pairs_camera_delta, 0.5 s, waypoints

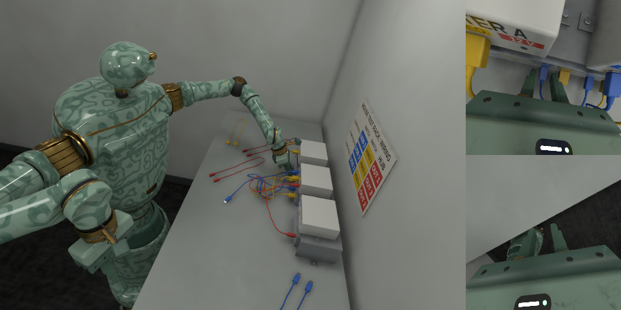R -241 245 547, 8 84 53, -46 51 -73, 30. L 268 78 1177, 46 76 46, -18 58 -79, 28. Base. Camera 793, 7 -79 -60

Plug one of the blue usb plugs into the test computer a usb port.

R: position x=+0 y=+0 z=+0 | L: position x=-86 y=-42 z=-69 rotation rx=-1.7 ry=+23.7 rz=+19.1 grip=+4 | base forward=+0 left=+0 turn_left=+0.0
